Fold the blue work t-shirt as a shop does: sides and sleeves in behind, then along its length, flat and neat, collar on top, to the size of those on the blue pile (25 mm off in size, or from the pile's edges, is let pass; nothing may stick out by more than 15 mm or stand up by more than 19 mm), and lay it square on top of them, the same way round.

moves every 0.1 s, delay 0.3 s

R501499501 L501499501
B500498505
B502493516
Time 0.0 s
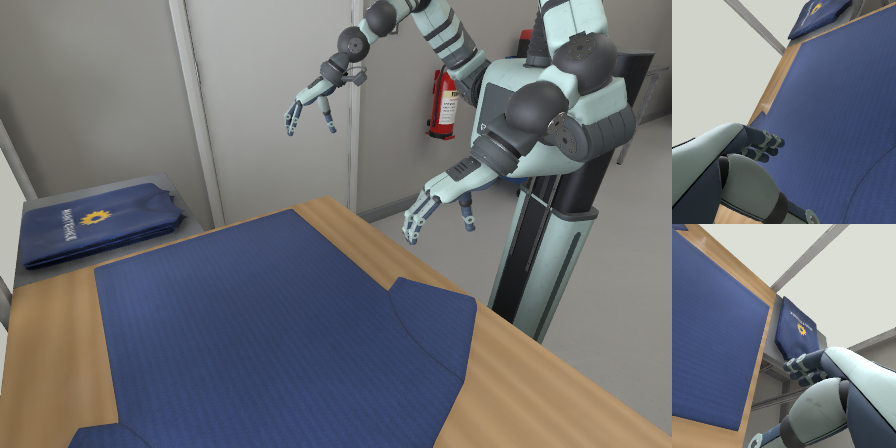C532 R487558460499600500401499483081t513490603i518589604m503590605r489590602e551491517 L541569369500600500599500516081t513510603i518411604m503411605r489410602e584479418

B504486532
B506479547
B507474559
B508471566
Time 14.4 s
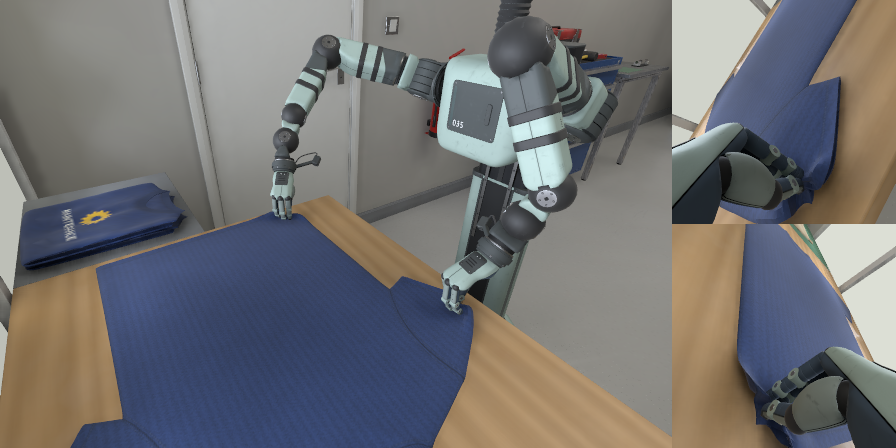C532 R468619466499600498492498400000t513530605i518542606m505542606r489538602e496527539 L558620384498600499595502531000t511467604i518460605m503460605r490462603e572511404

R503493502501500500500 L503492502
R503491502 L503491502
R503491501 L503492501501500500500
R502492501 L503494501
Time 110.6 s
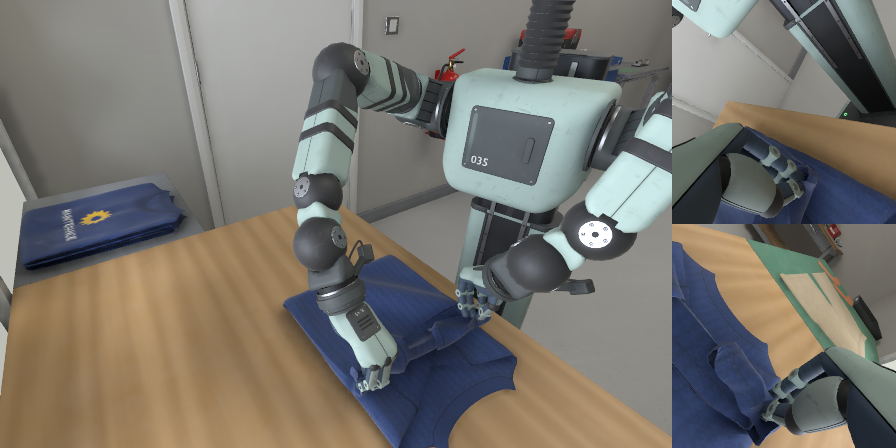C532 R514606331500600500564500423001t513529605i518543606m503542606r489538602e504521409 L562607364500600500517500401000t511471603i517463604m503463604r490461602e599499342

R502506500 L502506499
R501505500 L501505499
R500504501 L500505500e500506495
R501504501 L500504501
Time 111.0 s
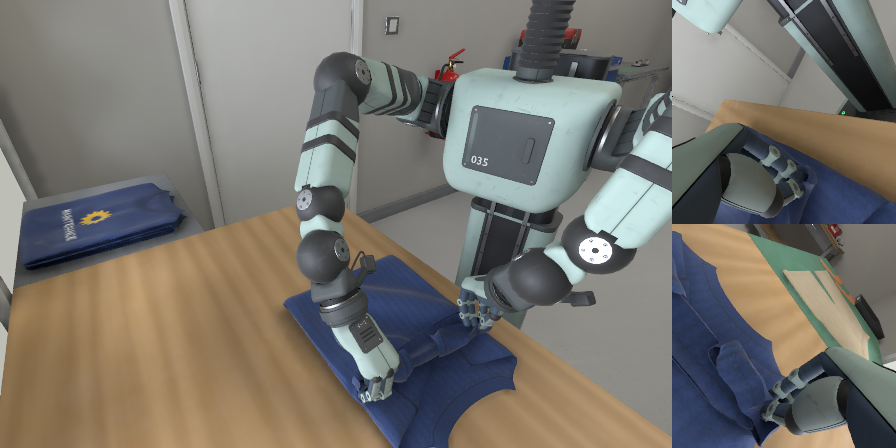C532 R515610330500600500564500423001t513529605i518543606m503542606r489538602e505524407 L563611363500600500517500401000t511471604i517463604m503463604r490461603e598502341

R501503501 L501502501
hold
hold
hold
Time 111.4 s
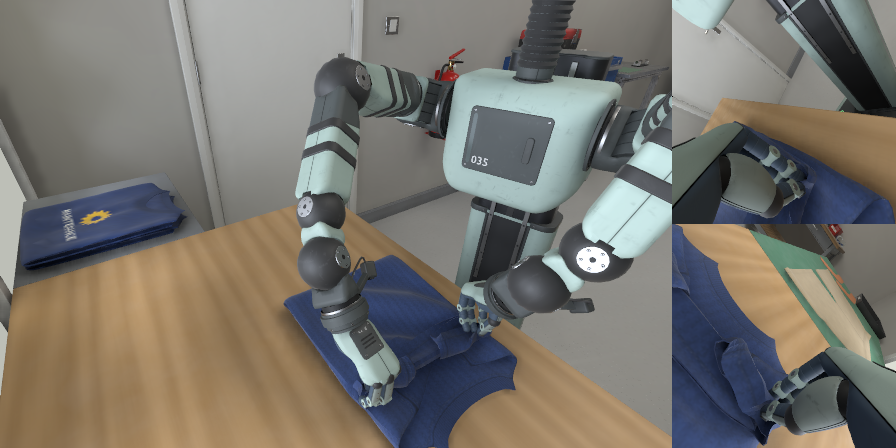C532 R515612330500600500564500423001t513529605i518543606m503542606r489538602e505525407 L563613362500600500517500401000t511471603i517463604m503463605r490461603e598504339

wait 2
R500498502 L500500502
hold
R500499502
L500499501
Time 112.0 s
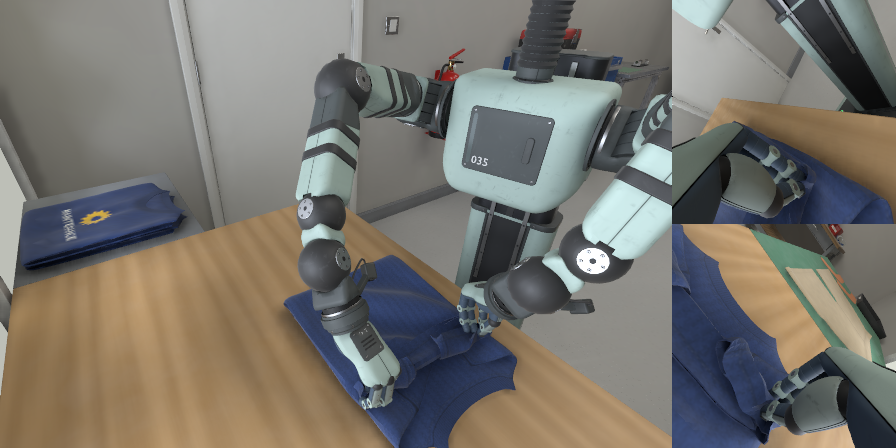C532 R515613330500600500564500423001t513529605i518543606m503542606r489538602e505526407 L563613362500600500517500401000t511471603i517463604m503463605r490461603e598504339

hold
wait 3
R502500499500501500500 L502500499500496500500
R505500497 L504500496500492500500
R507500495500502500500 L506500494500490500500
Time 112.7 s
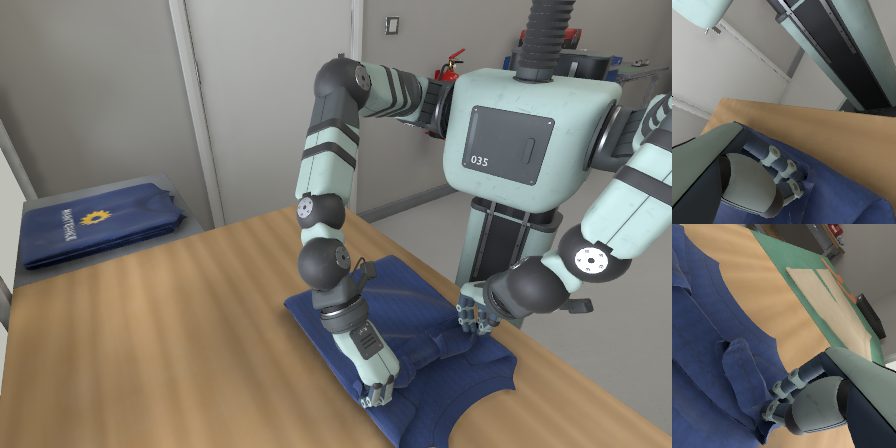C532 R515612330500600500564500423001t513529605i518543606m503542606r489538602e505525407 L563613362500600500517500401000t511471603i517463604m503463605r490461603e598504339

R507500494 L506500493500489500500
R506500494499502500500 L505501494500489500500
R505500496 L504501495500491500500
R503499498 L502500498500495500500
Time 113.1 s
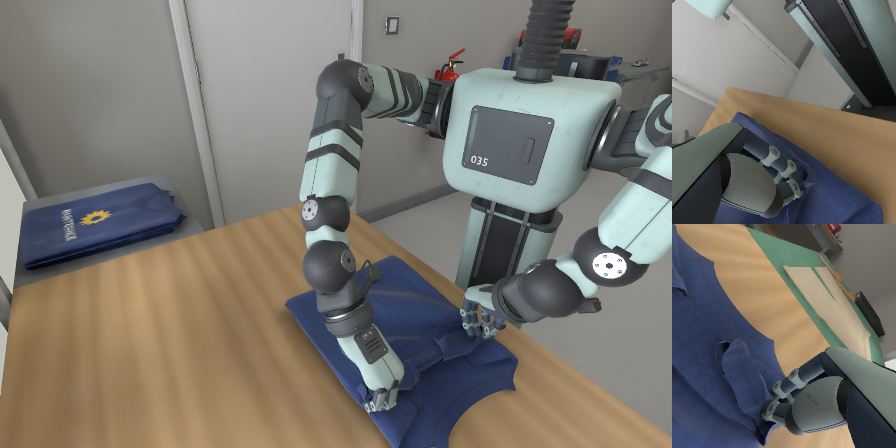C532 R517613329500600500562501422001t513529605i518543606m503542606r489538602e506526406 L564614360500600500528500404000t511471603i517463604m503463605r490461603e601504338

hold
hold
hold
hold
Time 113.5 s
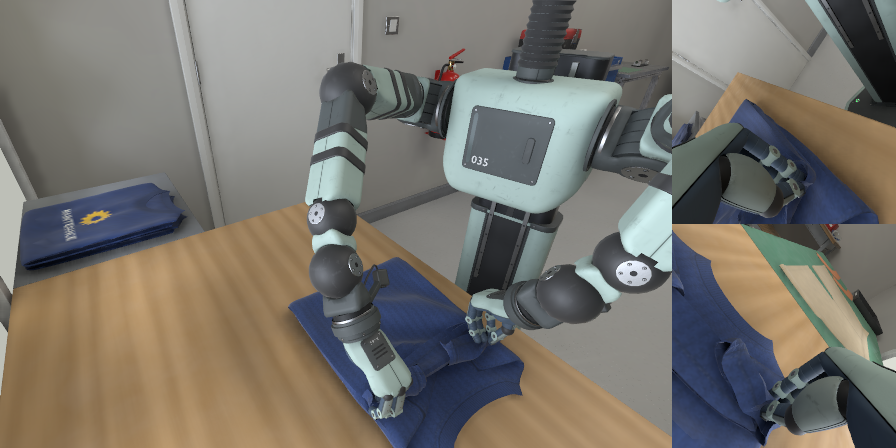C532 R519613326500600500561500421001t513529605i518543606m503542606r489538602e507526405 L565614358500600501539501408000t511470603i517463604m503463605r490461603e605504336

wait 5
R501500502499501499500t504535482m501489494 L500500501498498500500t506470485i497516491m501508495
R501500502498502498500t502523490i499490495m500498497r499507501 L500500500497497499500t504481492i499505497m500499499r499493501
R502500502497502497500t500500498i500508500m500512499r498521502 L499499500496496498500t502501499i500486502m500486501r499479502
R502500502496502497500t500485500i500519500m500520500r498526501 L498499500495496498500t502514501i501476502m500476501r499474501
R502501502495502497500t500482500i500518500m500517500r501516499 L498500501495496498500t502518502i500475501m501479501r500483500
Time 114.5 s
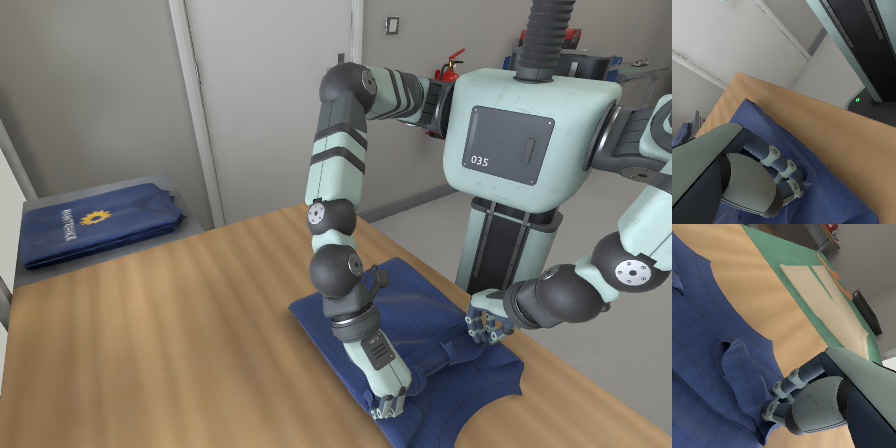C532 R519613327500600499561499421001t513529605i518543606m503542606r489538602e507526405 L565614358500600500540500408000t511470603i517463604m503463605r490461603e605504336

R502501502495502497500t500483500i500516499m500513500e490507506 L499500501496496497500i500482500m500487500r501493498
R501501502496502497500t500493499i500507499r502503499 L499500500496496497500t500507500i500492499m500493499r501497498
R501500502496502497500t500499500i500502500m500502500 L498501500495496498500t500501500i500498500
R502500502496502497500 L498501501495496498500
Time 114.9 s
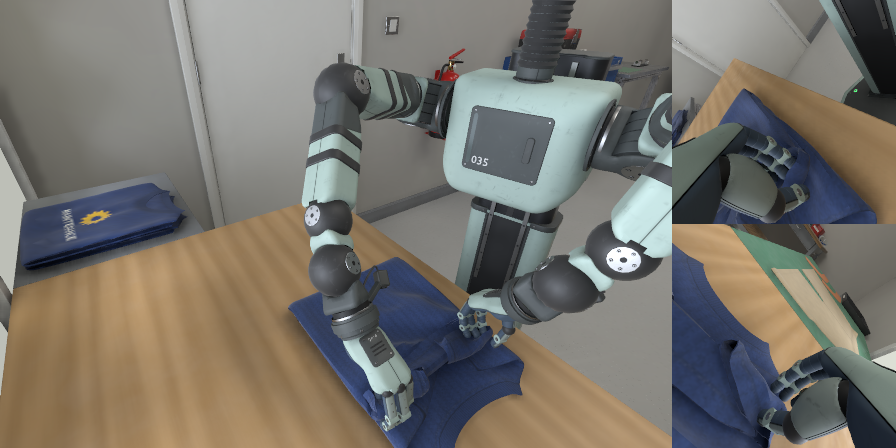C532 R520613327504600493558492419026t513520605i517558606m503559606r488562604e504527407 L565614358503600493545492411025t513480604i518443606m503442606r489438604e603502338

R503500502496502498500i500499500 L499500500495496498500
R502501502496502498500 L499500500496496498500
R502501501497502498500 L500500500497497498500
R505501497498501498500 L503500496498498499500i500501500
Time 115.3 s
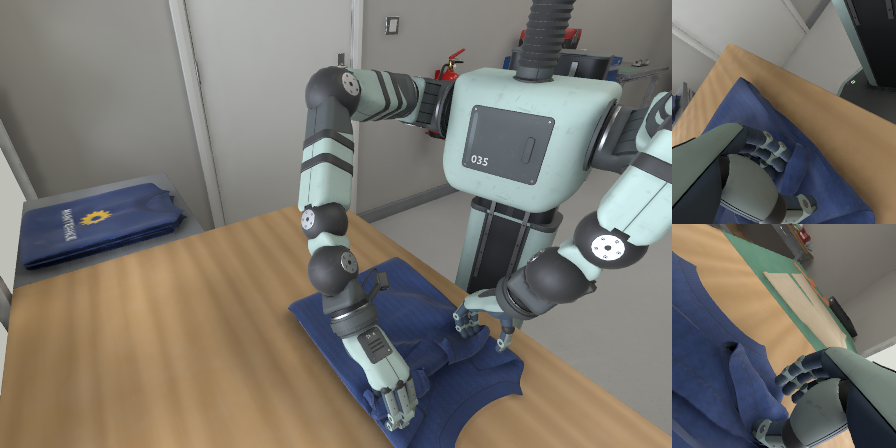C532 R520614327509599487555485418039t513514604i517565606m503565605r490564603e500529409 L564615357508599487550485415038t513486605i518435605m503436605r490435602e601500341

R508500493 L506500491
R509500490 L508500489
R509500490 L508500489
R509500491 L508500489
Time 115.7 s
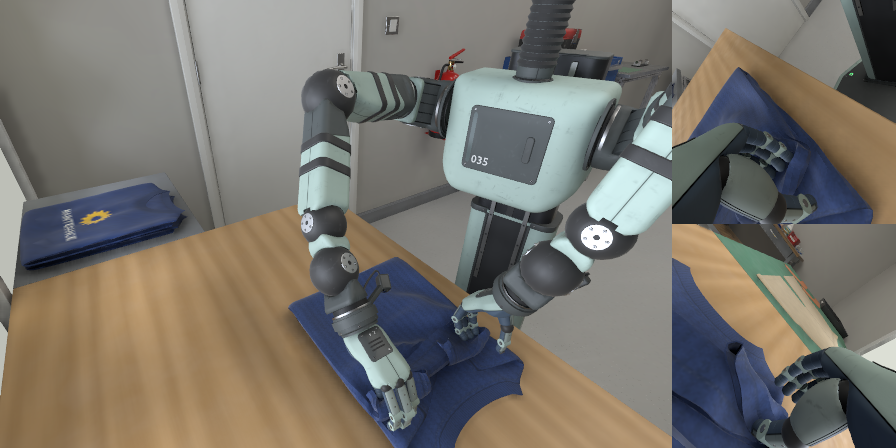C532 R521614326511598483553479418038t512514605i517564605m503564605r490564603e499530410 L564615356511598483553479418038t513486605i518435606m503435605r490435602e599499342

R509499491 L508500489
R508499491t500501500 L507500489
R508500491 L507500489
R508500491t500502500 L508500489
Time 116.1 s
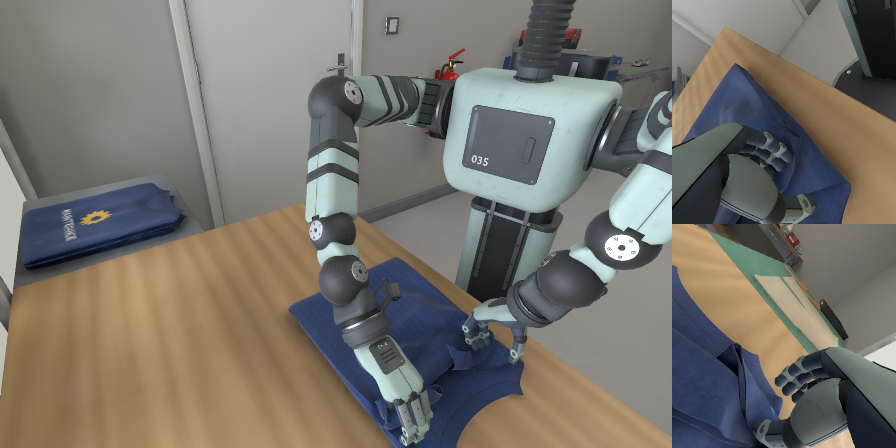C532 R525614322511598483553479418038t512513605i517564605m503564605r490564603e502532407 L568615351511598483553480418038t513486605i518436606m503435605r490435602e602499340

R509500491 L508499490
R509500491t501502500 L507499490
R508500491 L507500489
R508500491 L507500489
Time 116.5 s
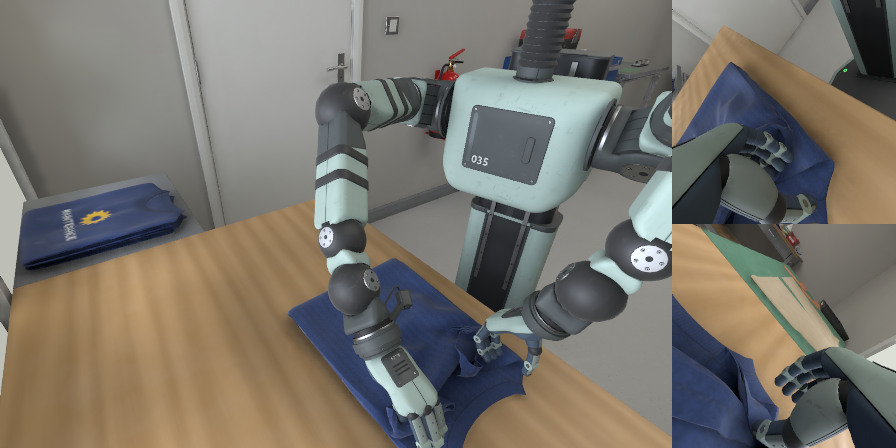C532 R528614317511598483553479418038t512514605i517564605m503564605r490564603e505534404 L571615346511598483553480418038t513486605i518436606m503435605r490435602e605499339

R508500491 L507500490
R508499491t500499500 L507500490
R508499491 L507500489
R509500492 L507499490
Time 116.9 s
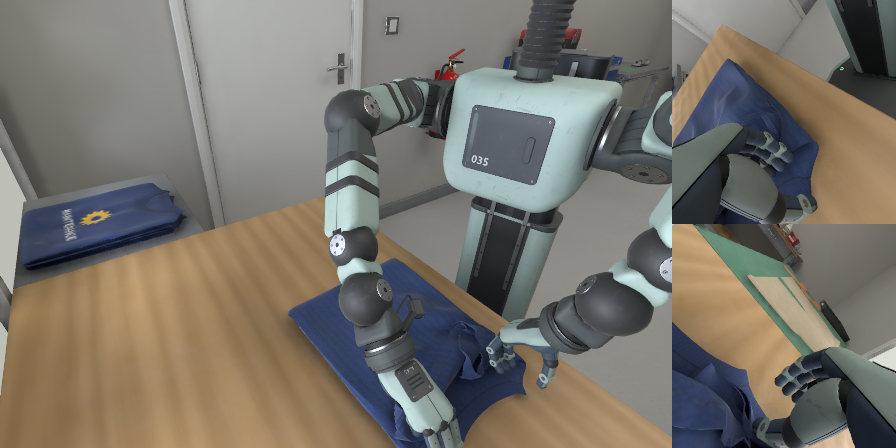C532 R532615313511598483553479418036t513515605i517564605m503564605r490564603e509537401 L574615341511598483553480418038t513486605i518436606m503435605r490435602e608500337

R508498493 L507498490
R504489496 L505493492
R501480499 L504486496
R500473502 L503480498
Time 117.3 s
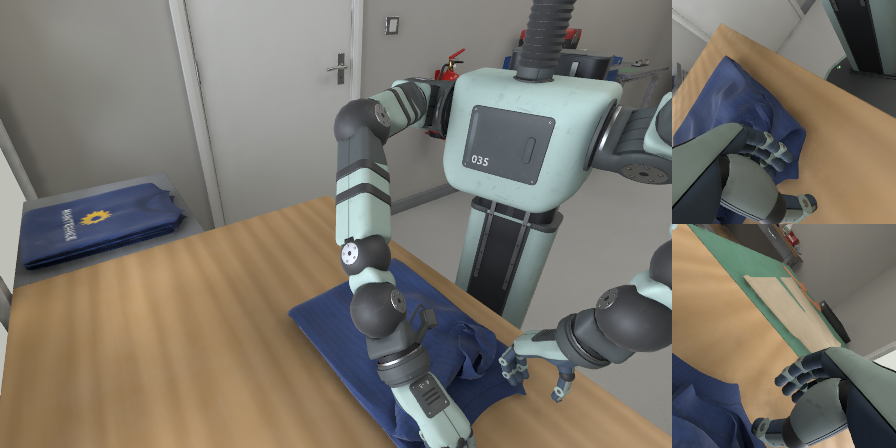C532 R536615308512598483553479418037t513515605i517564605m503564605r490564603e513539398 L577616336511598483553480418038t513486605i518436606m503435605r490435602e610500336

R499471503500500501500 L502476499
R497471506503500502500 L500475501501498500500
R494473511506501503500 L499475503502496501500
R489476518507502504500 L497476507503494503500
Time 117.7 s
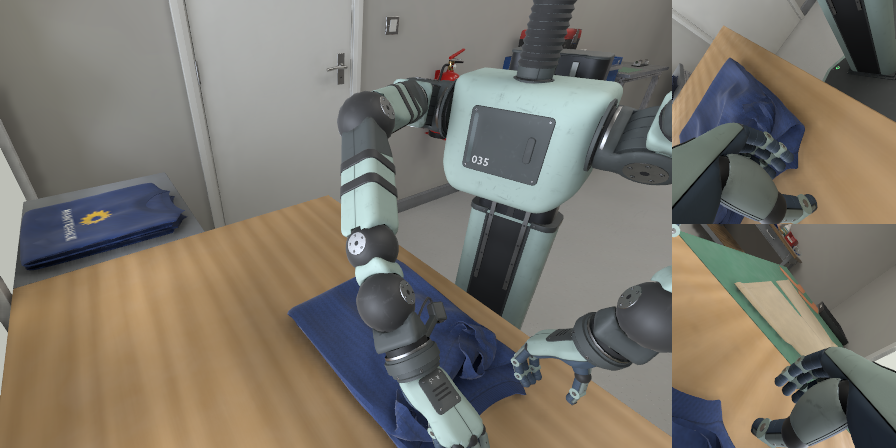C532 R537608307511598482553479418037t513515605i517564605m503564605r490564603e514535398 L579610333511598483553480418038t513486605i518436606m503435605r490435602e613497338

R484478525507501505500 L494476511504493503500
R481481531506501504500e490474517 L490478515504493503500
R479486533506501503500e488478520 L489482518504494503500
R481491530505501503500e490482517 L489485518503495503500
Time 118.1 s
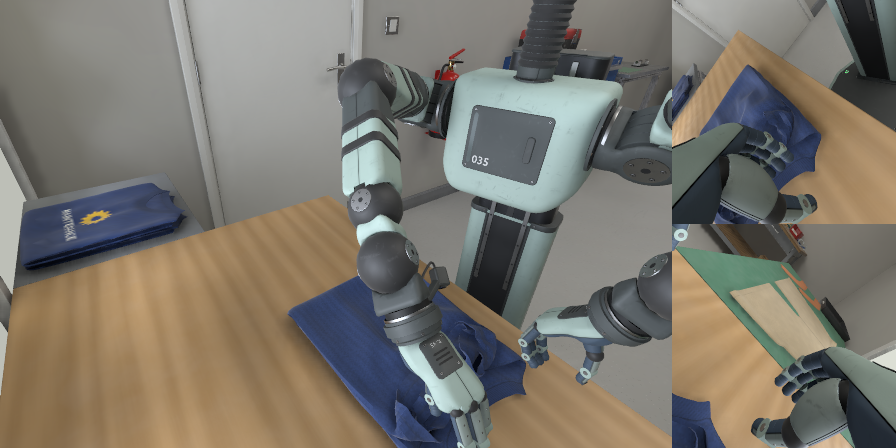C532 R534597311507599489552487416037t513515605i517564605m503564605r490564603e514523401 L578600333510599486558483420038t513486605i518436606m503435605r490435602e620491342

R484494525504501503500 L491489515502495502500e508498501
R491497515 L495494508
L499498503501499500500
hold
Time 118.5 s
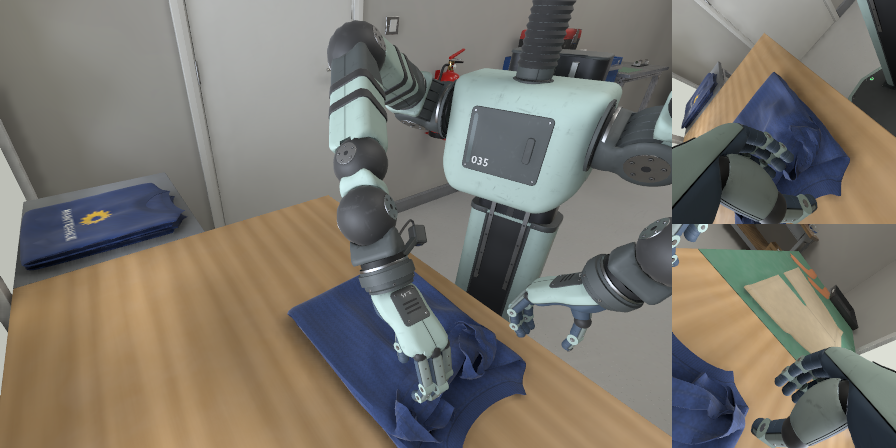C532 R526591324501600498551497414037t513515605i517564605m503564605r490564603e509512410 L574592340507599492566490425038t513486605i518436606m503435605r490435602e625487345

hold
hold
B497496503
B493490507
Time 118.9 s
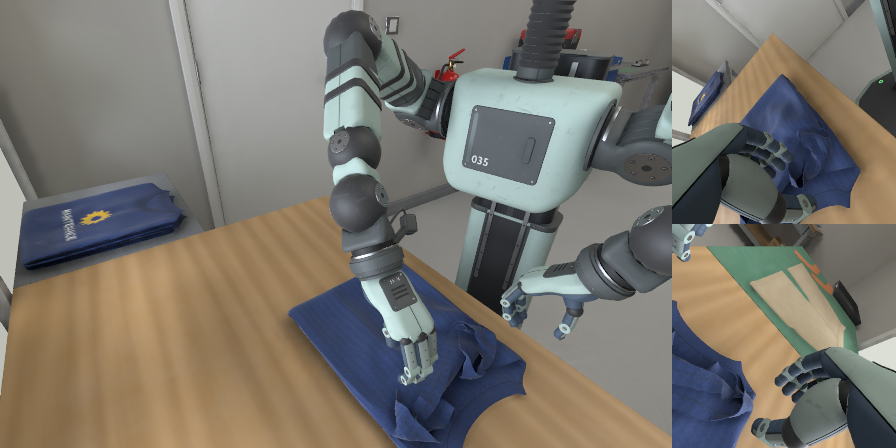C532 R523590328500600500551500414037t513515605i517564605m503564605r490564603e508509412 L573591342506600494568491427038t513486605i518436606m503435605r490435602e627487345

B488482513
B483475518
B478467523
B474461527
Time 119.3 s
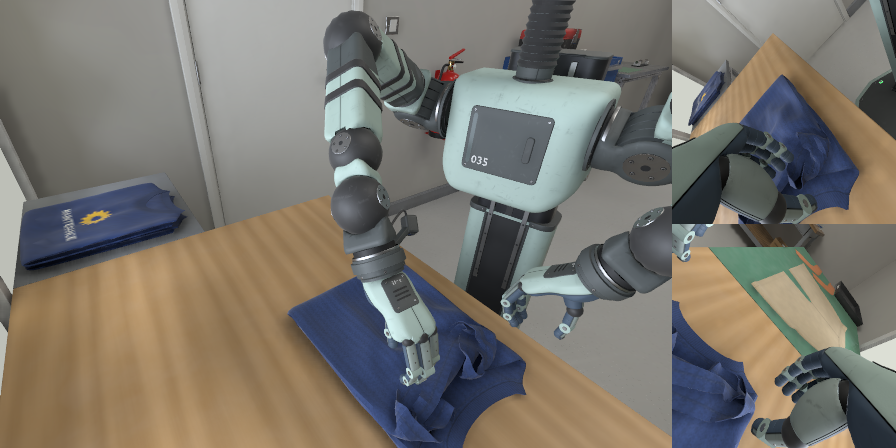C532 R524590328500600500552500415037t513515605i517564605m503564605r490564603e508509413 L573591343506600494569492428038t513486605i518436606m503435605r490435602e627487348

B471456531
B468452535
B466448537
B464445539
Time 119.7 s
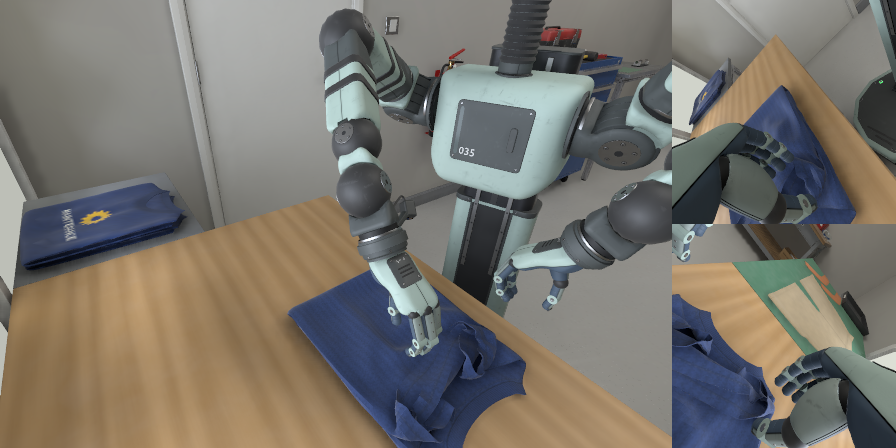C532 R527590340500600500557500418037t513515605i517564605m503564605r490564603e506509423 L575591358506600494573491433038t513486605i518436606m503435605r490435602e629487365

B463443540
B462441541
B462441541
B463443541
